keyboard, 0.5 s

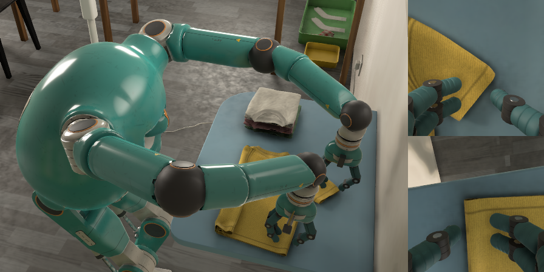R 195 938 698, -7 100 2, -93 -8 37, 29, tips 0 -24 145, 12 22 147, -12 22 147. L 340 936 870, -4 100 2, 93 5 -37, 29, tips 0 24 146, 12 -23 147, -12 -23 147. Base. Camera 976, 0 66 75, 100 0 0

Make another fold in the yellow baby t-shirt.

R> a3 f17 L> f20 x1
